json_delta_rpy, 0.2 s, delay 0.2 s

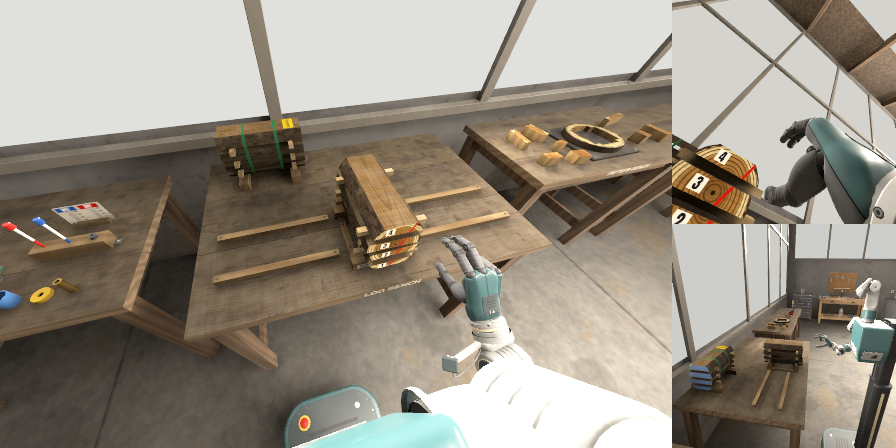R 316 -324 224, 98 1 -18, 18 0 98, 67, tips 15 5 124, 24 87 125, 6 87 125, -10 41 65, -22 39 59. Base. Head -15 50. Camera 123 -25 646, 62 -16 -77, -26 -97 0

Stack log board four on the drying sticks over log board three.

{"arm": {"position": {"x": 0.2, "y": -0.3, "z": -0.1}, "grip": 0.68, "thumb": {"thumb_x": 0.1, "thumb_y": 1.2, "thumb_z": 0.3}}}
